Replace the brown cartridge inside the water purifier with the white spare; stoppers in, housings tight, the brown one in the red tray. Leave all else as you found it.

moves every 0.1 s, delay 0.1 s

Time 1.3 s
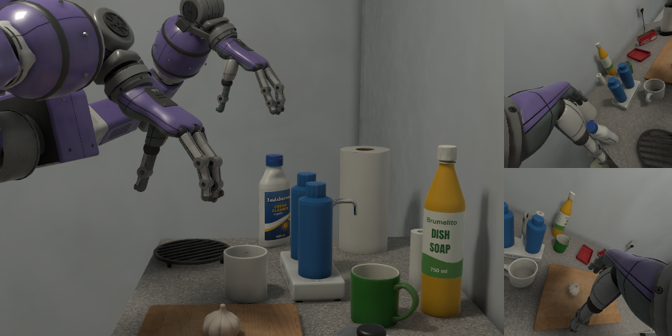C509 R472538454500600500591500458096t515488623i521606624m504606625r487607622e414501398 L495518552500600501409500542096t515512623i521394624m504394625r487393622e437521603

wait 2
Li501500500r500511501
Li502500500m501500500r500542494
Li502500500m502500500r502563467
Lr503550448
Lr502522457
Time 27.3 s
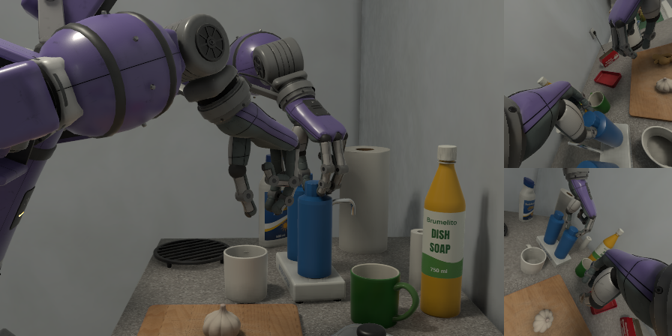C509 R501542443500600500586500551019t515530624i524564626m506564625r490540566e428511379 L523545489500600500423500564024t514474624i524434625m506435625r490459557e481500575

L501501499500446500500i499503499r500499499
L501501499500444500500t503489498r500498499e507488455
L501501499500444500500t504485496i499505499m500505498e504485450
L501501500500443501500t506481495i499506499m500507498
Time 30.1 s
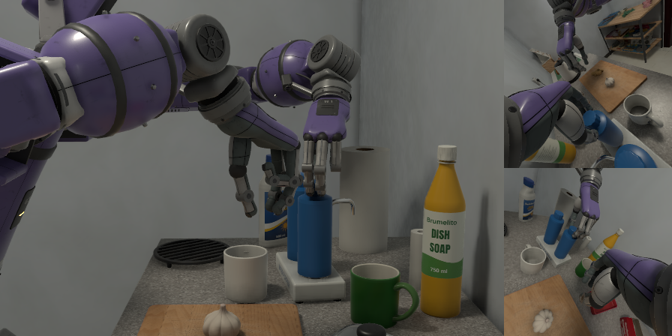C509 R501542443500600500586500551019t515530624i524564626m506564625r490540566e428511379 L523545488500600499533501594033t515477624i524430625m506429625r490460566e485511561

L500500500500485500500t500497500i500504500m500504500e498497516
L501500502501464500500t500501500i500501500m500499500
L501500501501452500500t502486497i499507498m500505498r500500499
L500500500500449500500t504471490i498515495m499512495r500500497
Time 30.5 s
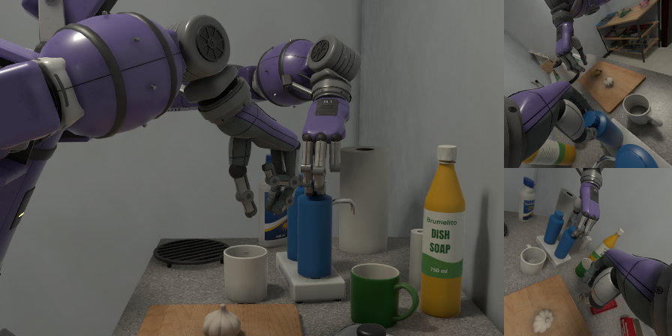C509 R501542443500600500586500551019t515530624i524564626m506564625r490540566e428511379 L523545489500600500505500600028t514475624i524432626m506432625r490460566e483509571

L500499500499450500500t505461482i497521492m499518492e491476523
L500499500499452500500t505464484i497520493m499514494r500500497
L500499499499451500500t506465485i496520493m500515494r500500497e498482500
L501499499499450500500t506469487i496518494m500513495
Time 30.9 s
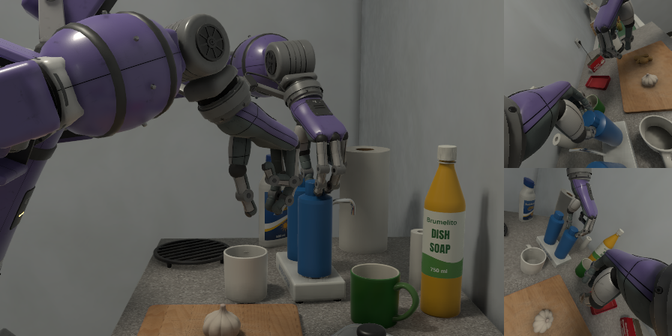C509 R501542443500600500586500551019t515530624i524564626m506564625r490540566e428512379 L523545489500600500432500573022t512472623i525434625m506435624r490460562e481500577

L501499499499448501500t506473490i497515496m500511496r500500497
L502500499500446501500t506478493i498512497m500509497
L502500499500445500500t506482495i498510497m500506498r500499497
L501500499501445500500t506486497i498508498m500504499r500499497e505487451
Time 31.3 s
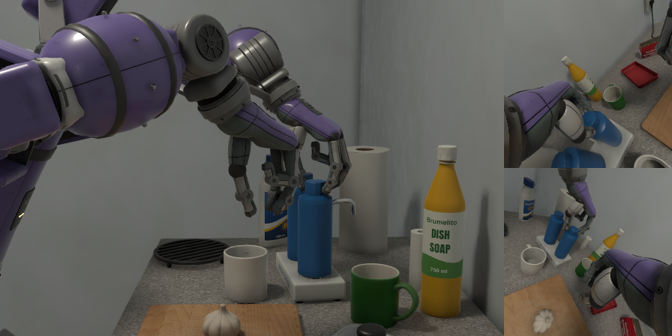C509 R501542443500600500586500551019t515530624i524564626m506564625r490540566e429512379 L523545489500600499400500504023t512473624i525434625m506435624r490459559e483495565

L501500499501444500500t506489498i498506499m500502500
L501500499501444500500t506489498i498505499r500499499e501498446
L501501499500443501500r500499499
L500501499500447501500t504493499i500503499m500501500e497508451
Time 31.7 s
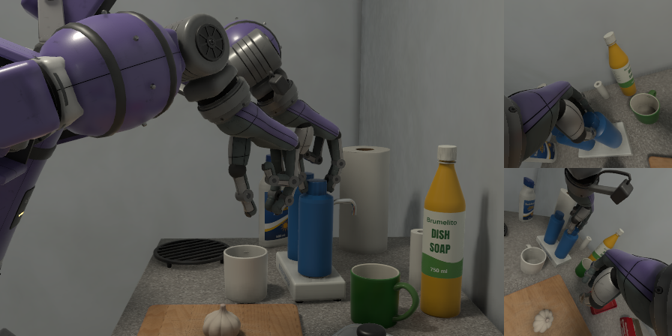C509 R501542443500600500586500551019t515530624i524564626m506564625r490540566e428511379 L523544489501600499428500431024t512474624i524434626m506435625r490458556e483494544

L499501499501459501500t501499500i500501500m500501500r500501500
L500501499501472501500t500501500i500499500m500499500e494499471
L500501499500485501500t501501500m500499500
Lt502501500i500497500m500498500
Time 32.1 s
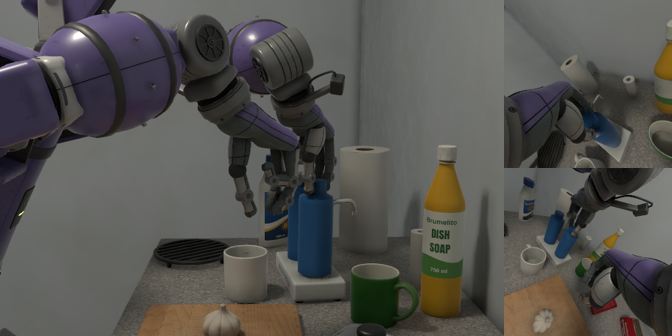C509 R501542443500600500586500551019t515530624i524564626m506564625r490540566e428512379 L523544489501600499464500407028t510477624i524433626m506433625r490459556e482494532

Lt502502500i500497500m500497500
Lt502504500i500494500m500494500r500500503
Lt503504500r500501505
Lt502501500r500501506
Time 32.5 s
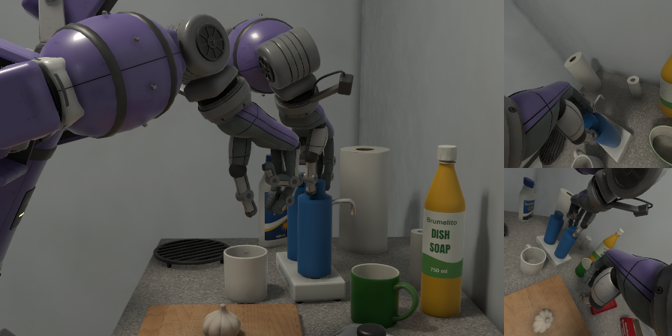C509 R501542443500600500586500551019t515530624i524564626m506564625r490540566e428511379 L524544489501600499464500407036t512480624i524428626m506429625r490459558e481494532

L499501500t502500500r500501506
Lt501499500
Lr500500503
L499500500
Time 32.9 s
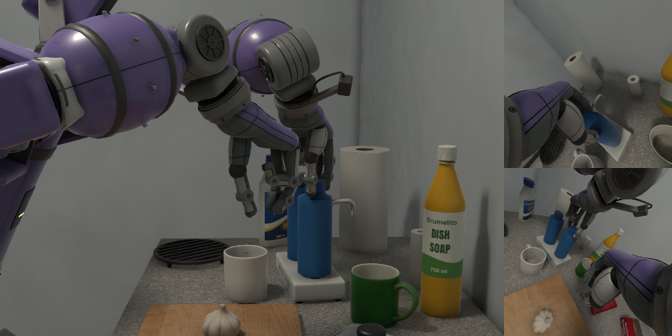C509 R501542443500600500586500551019t515530624i524564626m506564625r490540566e428511379 L523545489500600499464500407038t515480624i524426626m506427625r490460565e482495532

hold
L500500500500501500500
L500500500500509500500
L500500500500520500500
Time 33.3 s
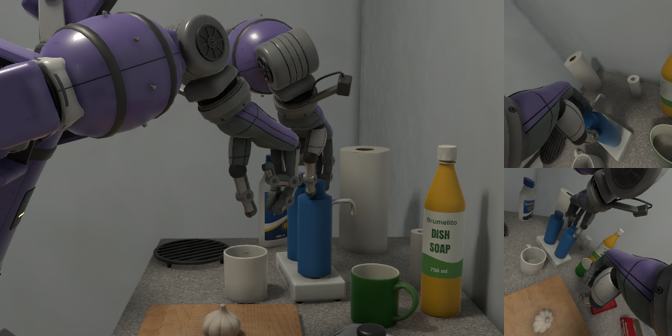C509 R501542443500600500586500551019t515530624i524564626m506564625r490540566e428511379 L523545489500600499463499407038t515480624i524426626m506427625r490460566e482494533

L500500500500535500500
L500500500500547499500e503489540
L500499500500554499500
L500499501500555500500e499494551
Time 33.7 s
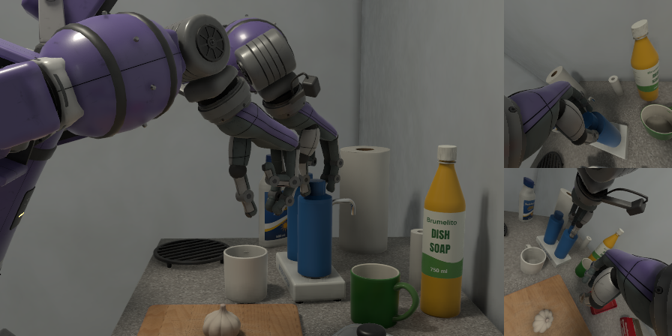C509 R501542443500600500586499551019t515530624i524564626m506564625r490540566e428511379 L523545488501600500419500441038t515480624i524426626m506427625r490460566e483491549

L500500500500555500500
L500500500500555500500
L500500500500555500500e495513545
L501500501499555500500
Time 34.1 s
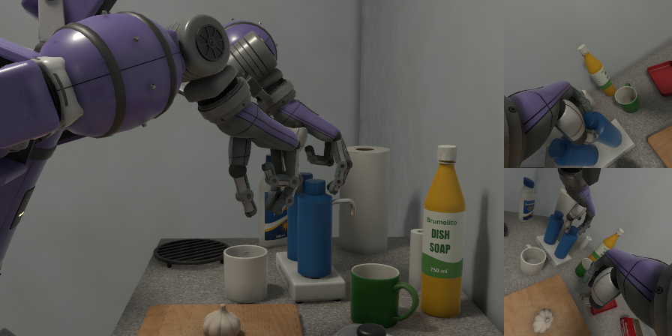C509 R501542443500600500586499551019t515530624i524564626m506564625r490540566e428511379 L523545488501600500402500518038t515480624i524426626m506427625r490460566e482493569

L501499501499553500500
L501500501499550500500e498520519
L501500500499548500500
L502500500499547500500
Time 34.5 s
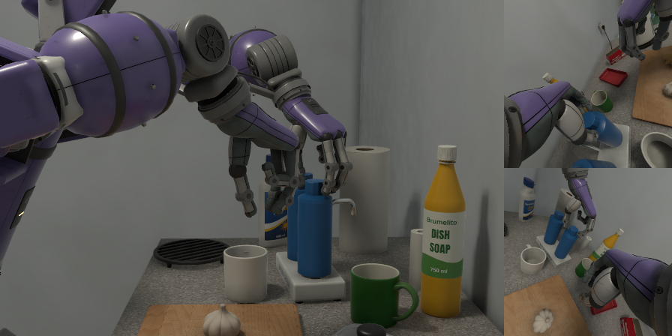C509 R501542443500600500586500551019t515530624i524564626m506564625r490540566e428511379 L523544489501600500448500585038t515480624i524426626m506427625r490460566e481501578

L501501500500549500500
L501501500500551500500
L500501499500551499500t500496500i500505500m501503500
L499500499500543499500t500495500i500506500m501509500
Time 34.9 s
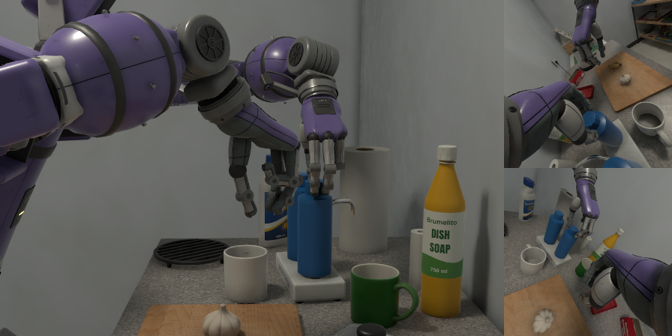C509 R501542443500600500586500551019t515530624i524564626m506564625r490540566e428511379 L523545489500600499517501599036t515479624i524428626m506427625r490460566e484510567

L499500499500527499500t500495500i500506500m500504500
L500500500500502500500t500496500i500506500m500505500
L501500501501478500500i500502500m500501500
L501500501501460500500t502480494i499510497m500509497r500499498e493492537
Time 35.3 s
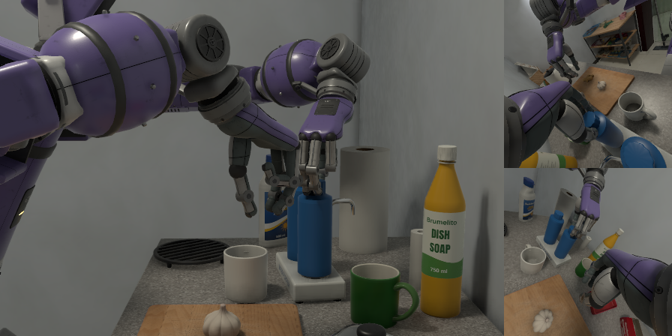C509 R501542443500600500586500551019t515530624i524564626m506564625r490540566e428511379 L523545488500600499531501595027t514476625i524433626m506433625r490460566e485511564

L500500501500451500500t505466486i497518493m499516493r500500497
L500500501499449500500t506463484i497520493m499518492r500500497
L500499500499451500500i496521493m499518492r500500497
L500499499499452501500t506466486i496520493r500500497
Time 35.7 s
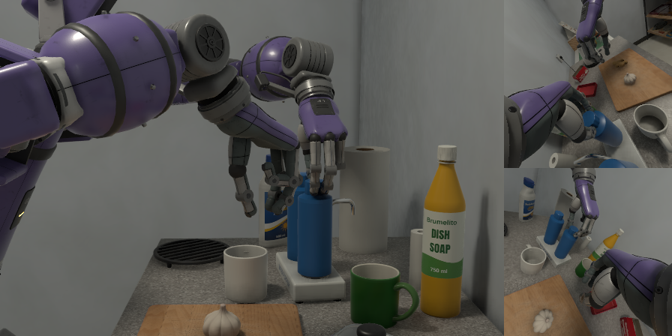C509 R501542443500600500586499551019t515530624i524564626m506564625r490540566e428511379 L523545489501600500463500593022t513472624i525434625m507435625r490460563e481503577

L500500499500452501500t506469488i496518494m499516494r500500497e500486496
L500500499500450501500t506473490i498515495m499513495r500499497
L500500499500446500500t506477492i498513496m499511496r500499497
L501500499500445500500t506480494i498512497m499510497
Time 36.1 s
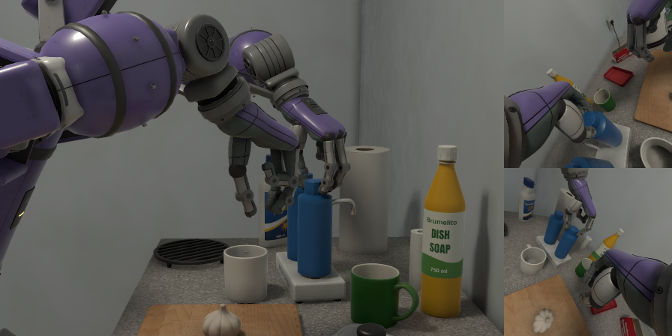C509 R501542443500600500586500551019t515530624i524564626m506564625r490540566e428511379 L523544489500600500408500538023t513473624i524434625m506435625r490459558e482497572

L501500499500444500500t505482495i498510497m500508497r500499498
L501500499500444501500t505483495m500507497e504486449
L500500499500443501500t505484496i499508498m500505498r500499499
L500500499501444501500r500499499e499496447
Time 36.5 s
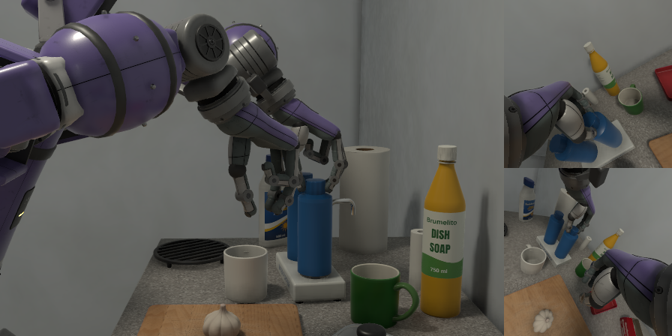C509 R501542443500600500586500551019t515530624i524564626m506564625r490540566e428511379 L523544489500600499405500469024t513475624i524435625m506436625r490458556e484493553

L500500499501443501500t506477494i498510497m500508497
L500500498501451500500t507475492i498511496m500509496
L500500498500462501500i498512496e495505464
L500500499500476501500t507476493m500510496
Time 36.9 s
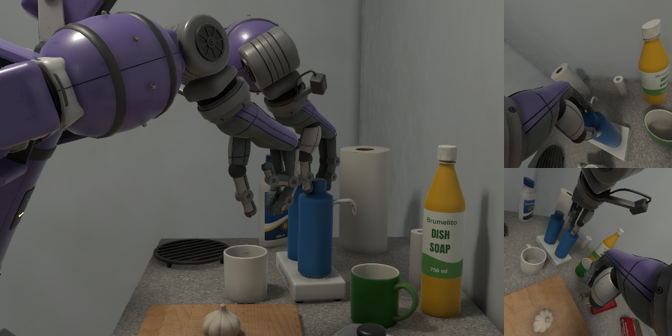C509 R501542443500600500586500551019t515530624i524564626m506564625r490540566e428511379 L523544489501600500451500413023t513474624i524435625m506435625r490457556e482495535

L500499499m500511496e496496490
L499499499500497501500t507475492i497514496
Lt508476493i497513496
L500499499t507478493m500510496
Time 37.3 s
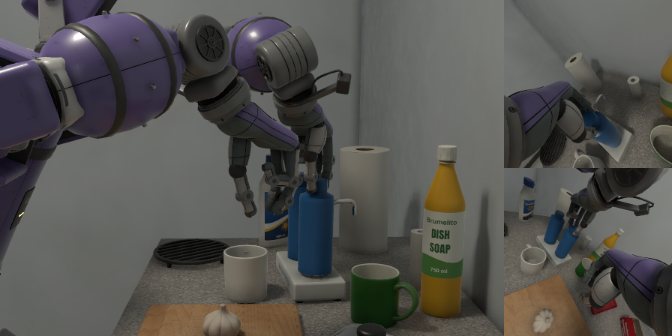C509 R501542443500600500586500551019t515530624i524564626m506564625r490540566e428511379 L523544489501600500464500407023t514473624i524434626m506435625r490457556e481494532

Lt507479494i498512496
L500499499t506480494m500509496
Lt506481494
Lm499508497
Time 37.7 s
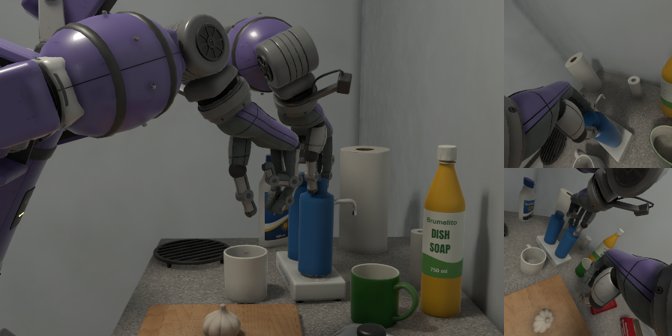C509 R501542443500600500586500551019t515530624i524564626m506564625r490540566e428511379 L523544489501600500464500407024t515474624i524434626m506435625r490457556e481494532

Lt505480494
Lt505478493i498513496m500509496
Lt503490498i499506499m500505499
L499500499t500501500i500499500m501500500
Lt500501500m500499500
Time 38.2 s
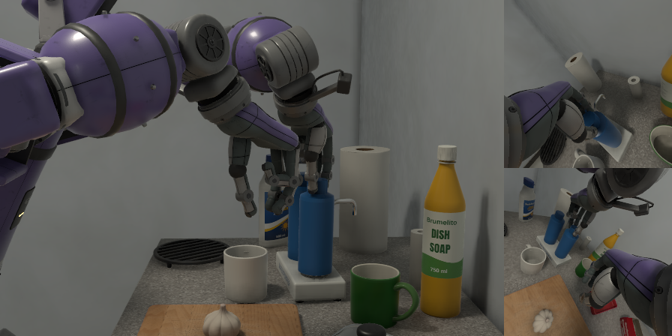C509 R501542443500600500586500551019t515530624i524564626m506564625r490540566e428511379 L523544489501600500464500407025t515475624i524433626m506435625r490457556e481494532

Lt500501500i500498500m500498500
L500500500500510501500t501501500i500498500m500498500
L500500500500525501500t501502500i500497500m500497500
L500500500500540500500t501505500i500495500m501493500r500502504
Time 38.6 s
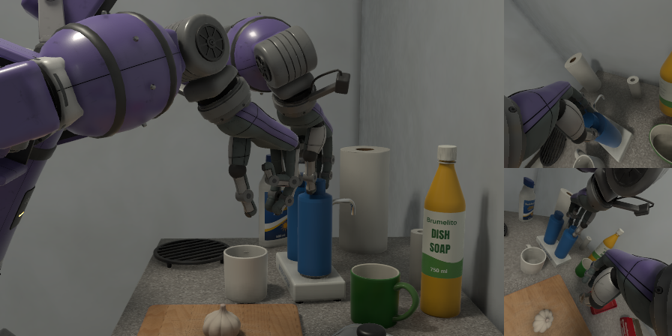C509 R501542442500600500586500551019t515530624i524564626m506564625r490540566e428511379 L523544489501600500455500411030t515477624i524431626m506432625r490457556e482493536

L499500500500550500500m500494500r500503506e502488545
L499500500500554500500t500502500m500497500r500503507
L499500500500557500500r500501506
L500501500500556501500t500499500e497505554
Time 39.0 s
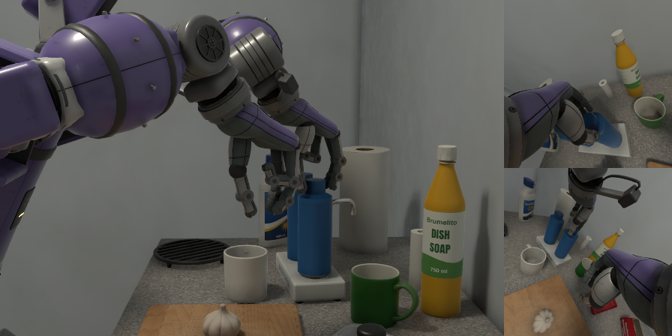C509 R501542443500600500586499551019t515530624i524564626m506564625r490540566e428511379 L523544488501600500404501473039t515481624i524427626m506427625r490460563e483490556

L500500501500558501500r500499502
L500500501499556500500e494513545
L500501500499553500500r500500501
L500499500499549500500t500495500i500507500m500505500
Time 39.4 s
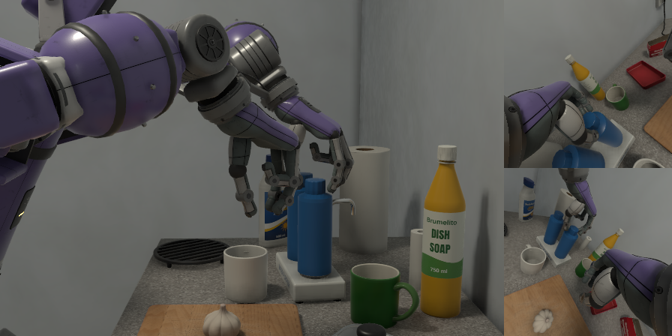C509 R501542443500600500586499551019t515530624i524564626m506564625r490540566e428511379 L523544489501600500415501552038t515480624i524427626m506427625r490460565e481495574

L501500500499544500500
L502500500499526500500t500495500i500507500m500505500
L501501500500496501500t500496500i500505499m500505500
L499501500500469501500t500494499i499505499m500503499
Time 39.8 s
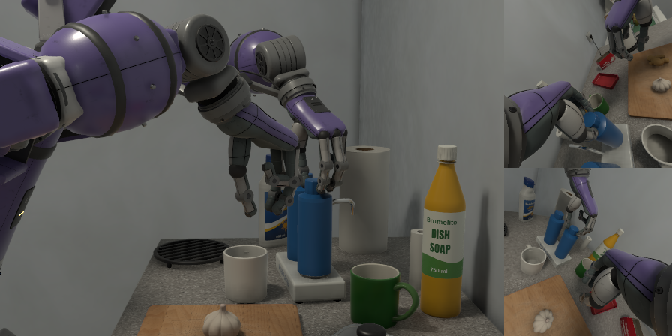C509 R501542443500600500586500551019t515530624i524564626m506564625r490540566e428511379 L523544489500600500437500578027t515476625i524433626m506433625r490460566e481500577

L499500500500452501500t502477493i498513496m500509496r500499498e503489485
L500500500500445500500t506464485i497520493m499516492r500500497
L501500500500442500500t506464484i497521492m499517492r500500497
L501500500500442500500t507464485i496521493m500518493r500500497e506486452
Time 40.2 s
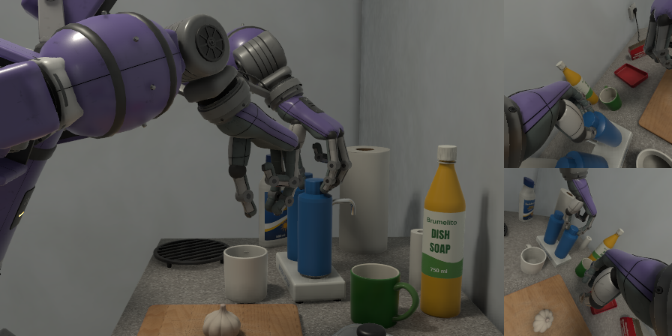C509 R501542443500600500586500551019t515530624i524564626m506564625r490540566e428511379 L523544489500600499401500515023t513473624i525435625m505435624r490460563e482495567

L501500500501442501500t507466486i496520493m500516494r500500497e503485447
L501500500501442501500t507469488i497518494m500514494r500500497
L501500500501442500500t507473490i498515495m499511495r500500497e499500445
L500500500501446500500t507478493i498513496m500509497r500499497
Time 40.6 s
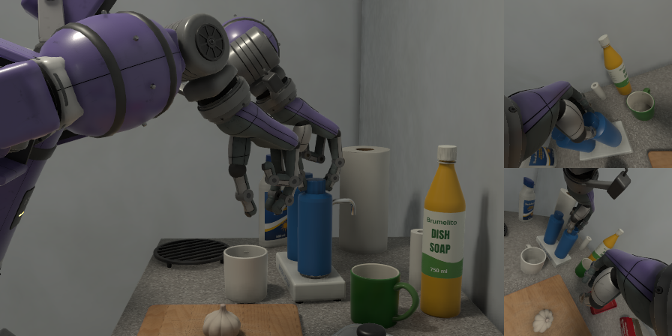C509 R501542443500600500586500551019t515530624i524564626m506564625r490540566e428511379 L523544489500600499423500436023t513473624i525435626m506435625r490460559e483492545

L499500500501454501500t506481495i497511497m500507498r500499497
L499500500500467501500t504483496i497510497m500506498e495504472
L500499500500484500500t503485496i498510497m500505498r500499499
Lt503486496i498509497r500499499
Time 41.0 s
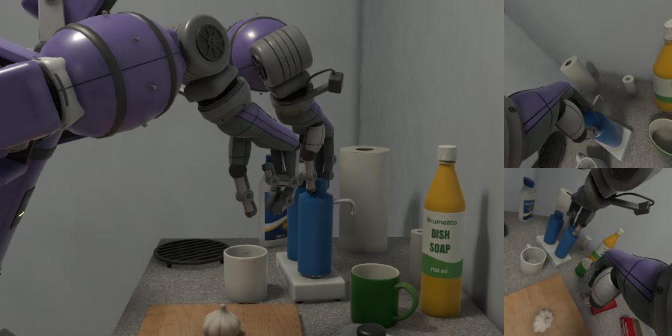C509 R501542443500600500586500551019t515530624i524564626m506564625r490540566e428511379 L523543489500600499462499407024t516474625i524434626m506435625r490459557e481494533

L500499500t502488497m500504499r500499499
Lt502487497r500499499
Lt502483495i498511497m500506498
Lt502481494i498512496m500507497
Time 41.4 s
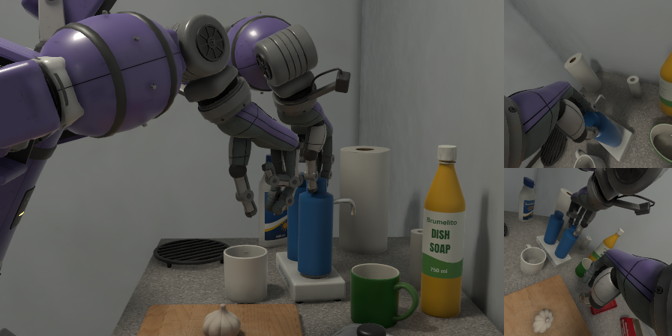C509 R501542443500600500586500551019t515530624i524564626m506564625r490540566e428511379 L523543489500600500462500407024t516474624i524434625m506435625r490457555e481494533

hold
Lt502480494
Lt502478493i498513496m500507497
Lt502477493i498514496m500508497
L500498500
L500496500
L500490500500502500500
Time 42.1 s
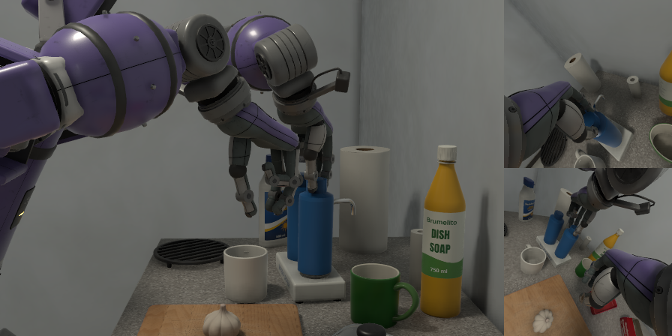C509 R501542443500600500586500551019t515530624i524564626m506564625r490540566e428511379 L523543489500600500462500407024t516474624i524434626m506435625r490457555e481493533

L500482500501507500500t502479493i498513496
L500472500501514500500e496480508
L500466500500521500500t502477493i498514496e495475515
L500467500500523500500t502474491i498516495m500510496e495477518
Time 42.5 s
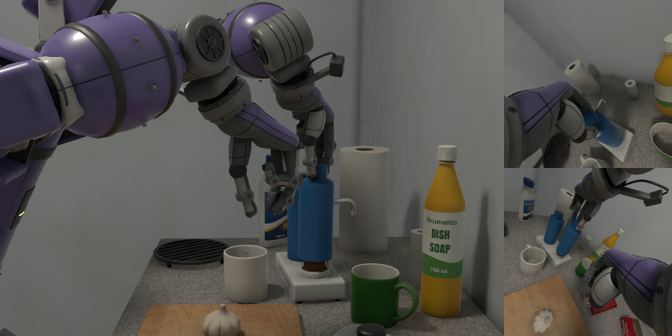C509 R501542443500600500586500551019t515530624i524564626m506564625r490540566e428511379 L523532489500600500445500416024t516474624i524434626m506435625r490457555e480486536

L500475500500518500500t503471490i498517495m500511496
L500485500500511500500t503472491
Lt503473491i497516495
L500498500t503476492i497515495m499510496
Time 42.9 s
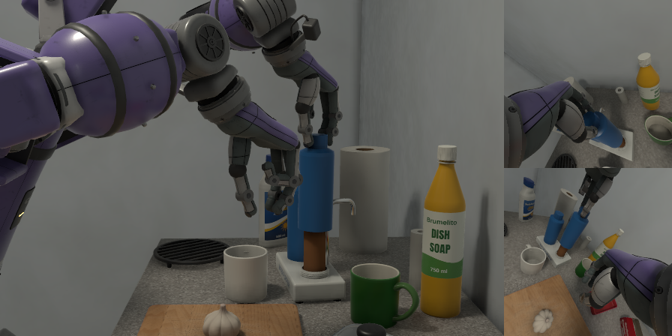C509 R501542443500600500586500551019t515530624i524564626m506564625r490540566e428511379 L523525489500600500431501428023t515473624i525434626m506435625r490457555e479481540

Lt503479494i497513496m499508497
Lt502482495i497512496m500507497
Lt502483496i498511497m500506498
Lt502484496
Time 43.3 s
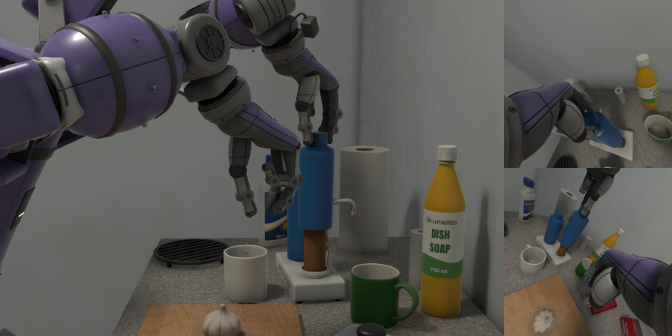C509 R501542443500600500586500551019t515530624i524564626m506564625r490540566e428511379 L523525489500600500431500428024t515474624i524434626m506435625r490457555e479481540

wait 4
L500499500
hold
hold
hold
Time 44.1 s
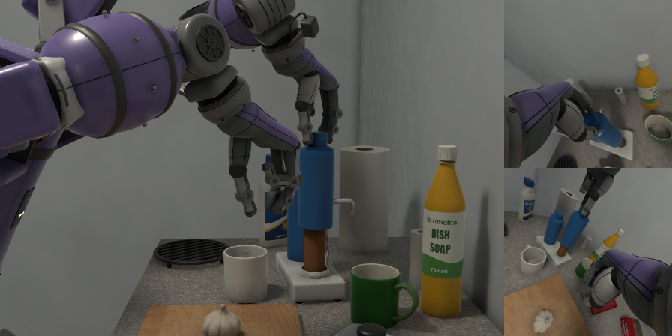C509 R501542443500600500586500551019t515530624i524564626m506564625r490540566e428511379 L523525489500600500431500428024t515474624i525434626m506435625r490457555e479481540

L500494500500501500500
L500488500500502500500
L500477500500503500500
R500500501 L500468501500504500500
R502500506500501500500 L499460502500505500500e486474500
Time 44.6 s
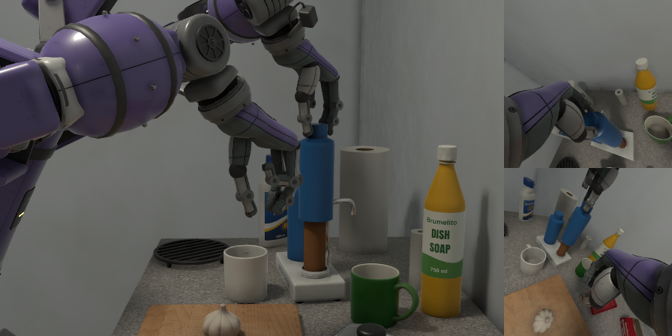C509 R501542443500600500586500551019t515530624i524564626m506564625r490540566e429511379 L523516489500600500428500431024t515474624i525434626m506435625r490457555e477478540

R506500513500502500500 L497459505500505500500e484471504
R512501525500505500500 L491468513500505500500e489478515
R518502537500508500500 L486479521500506500500e494486529
R522503548500509500500 L480492532500507500500e496492544
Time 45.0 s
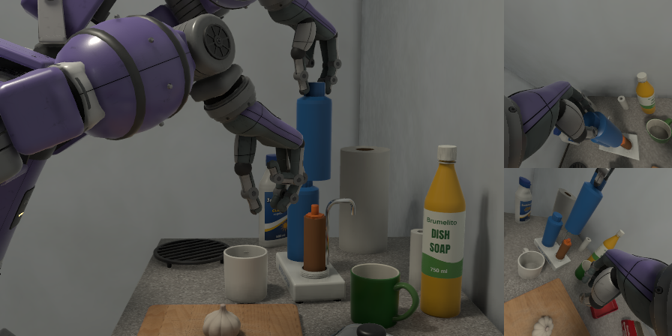C509 R504542450500600500588500547019t515530624i524564626m506564625r490540566e442516383 L520503492500600500423500436024t515474624i525434626m506435625r490457555e472468546

R524502552500510500500 L476502539500506500500e496497552
R525502553500510499500 L472507542500506501500e494500554
R524502551500510499500 L472509542500506501500e492503552
R521502547500509500500 L473511540500506501500e490507550
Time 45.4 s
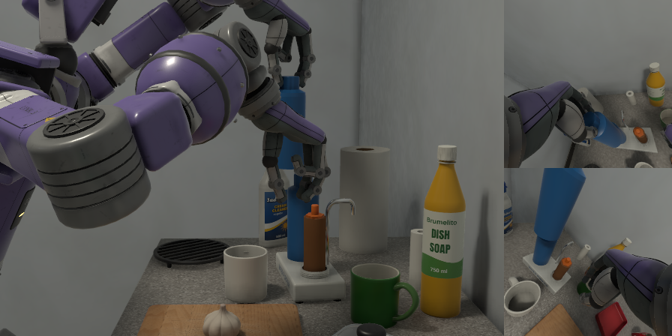C509 R515543472500600500594500534019t515530624i524564626m506564625r490540566e467522400 L510504508500600500417500443024t515474624i525434626m506435625r490457555e470468569

R519502543500508500500 L474512539500505501500e488508546
R514501531500506499500 L479513532500505501500e488509538
R509500519500504499500 L484512524500504500500
R504501508 L490510513500503501500
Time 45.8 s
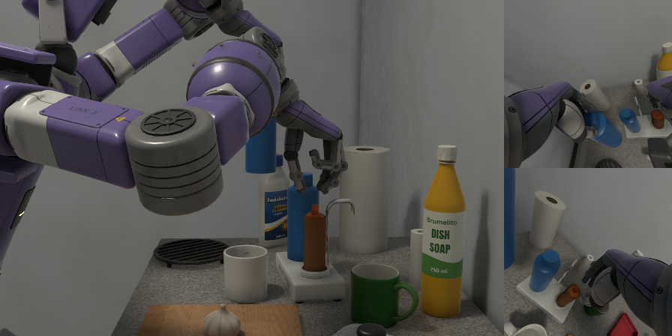C509 R522544487500600500597500523019t515530624i524564626m506564625r490540566e479523414 L500510524500600500413500450024t515474624i525434626m506435625r490457555e465472586

L495507506501502501500
hold
L500501500
hold
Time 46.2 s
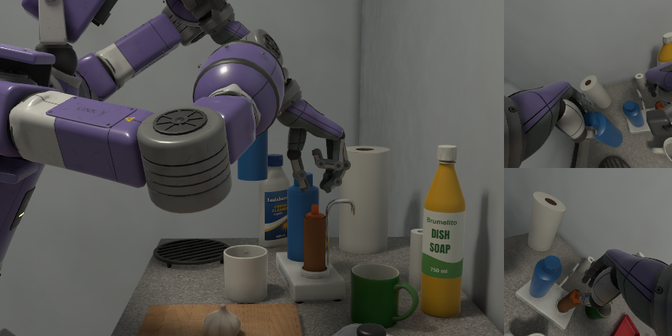C509 R523544489500600500597500523019t515530624i524564626m506564625r490540566e479523415 L498512526500600501412500452024t515474624i525434626m506435625r490457555e465473588

Lt503483496i497511497m501505498
hold
hold
R499504499
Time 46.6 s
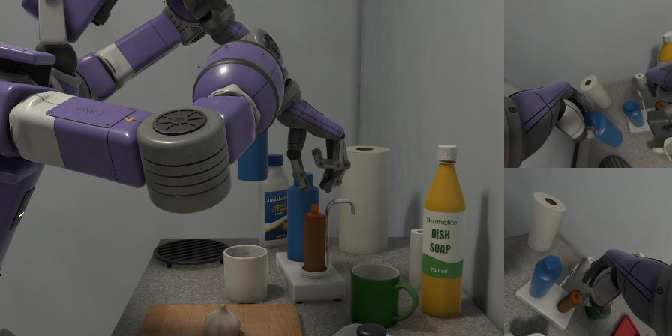C509 R523544489500600500597500523019t515530624i524564626m506564625r490540566e479523415 L498512526500600501412500452024t516474625i524434626m507435625r490457555e465473588

R499508498
R498514498
R498518498t500502500i500497500m500497500 Lt502484496
R499518499t500505500i500495500m500495500
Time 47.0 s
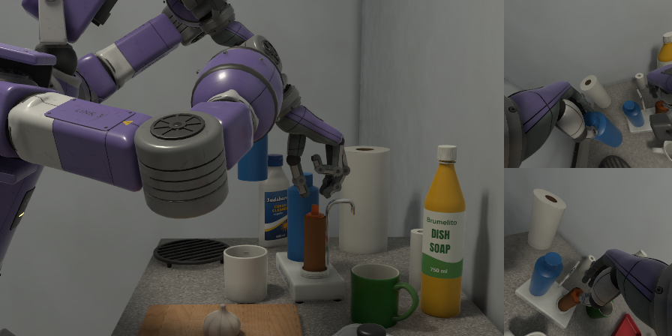C509 R522549488500600500597500523018t515530624i524564626m506564625r490540566e478526413 L498512526500600501412500452024t516474625i523434626m507435625r490457555e465473588

R500514499i500494500m500495500
R500509500t500504500i500494500m500495500
R500504500t500504500i500494500m500495500
Rt500504500i500494500m500495500
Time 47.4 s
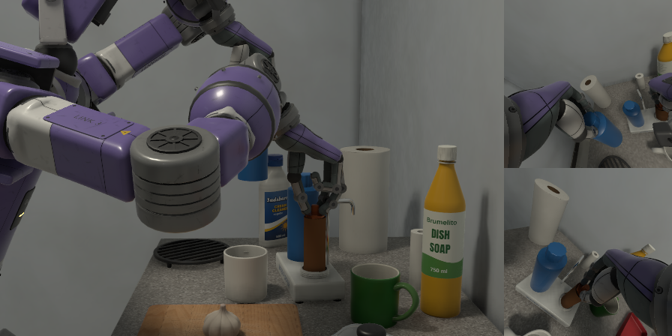C509 R522553488501600501597499523008t515535624i524557626m506558626r490540566e477528413 L498512526500600501412500452024t516474625i523434626m507435625r490457555e465473588

Rt500499500i500499500m500494500
Rt500504499i499496499m500498499
Rt501512496i498493497m500496497r500500498
Rt502520493i498490496m500494496r500500497
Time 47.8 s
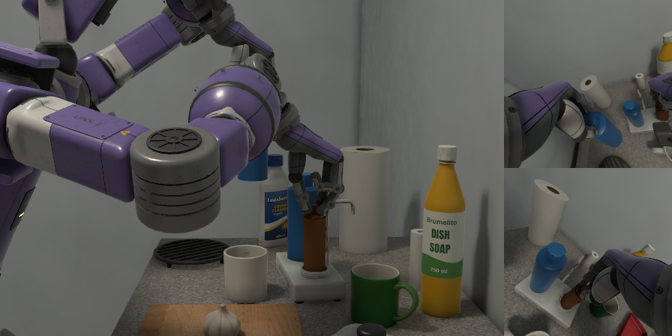C509 R522553488501600501597499523004t515536625i524555626m506554625r490540566e477528413 L498512526500600501412500452024t516474625i523434626m507435625r490457555e465473588

Rt502521492i498489495m499492495r500500497
Rr500500497
Rm499492496r500500497
Ri497489496r500500497
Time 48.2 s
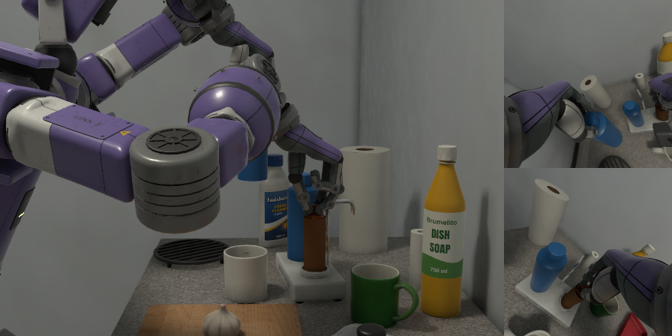C509 R522553488501600501597499522001t515538624i525554625m505552624r490540562e477528412 L498512526500600501412500452024t516474625i523434626m507435625r490457555e465473588

Rm500495498r500500497
Lt501484495i499511497
R499500500r500501497
R499498500
